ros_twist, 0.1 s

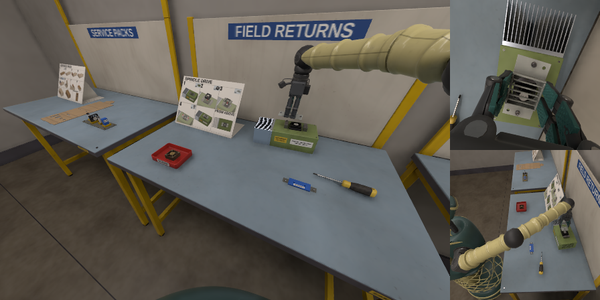R 927 -65 171, 0 1 -100, 99 -16 0, 54. Base. Camera 134 25 476, 77 24 -59, 30 -95 0

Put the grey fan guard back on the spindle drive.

twist: {linear: {x: 0.008, y: -0.042, z: -0.032}, angular: {x: 0.00, y: 0.00, z: 0.19}}
gripper: {position: 0.040}
cmd_vel: {linear: {x: 0.000, y: 0.000}, angular: {z: 0.00}}
